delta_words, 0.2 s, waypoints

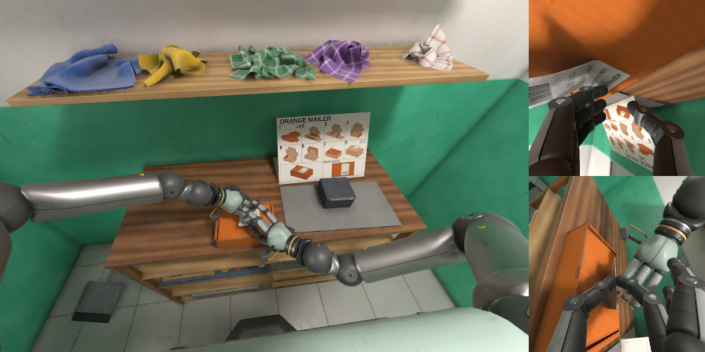R -42 592 310, -79 26 55, -5 -93 38, 0, tips 0 -9 145, 23 78 145, 0 4 147, -23 77 145. L -55 612 417, 58 73 36, -55 2 84, 30, tips 0 24 145, 23 -21 145, 0 -23 146, -23 -23 146. Base. Head -7 48. Camera 1509, 0 74 67, 100 0 0

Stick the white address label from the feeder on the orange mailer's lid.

R up 1 tipaway 0t500510495i500500500m500484492r500501500 L left 2 down 9 tipleft 1 open 1t500501499i500496504m500500500r500499500 B500500500
